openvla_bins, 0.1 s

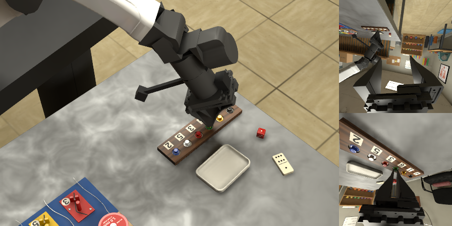R 81 17 1179, 50 62 60, 20 -76 62, 8. L 54 -334 1281, 44 87 -21, 81 -29 50, 75. Camera 952, -1 -63 -78

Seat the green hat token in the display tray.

129 128 128 128 128 128 81 128 128 128 128 128 128 255
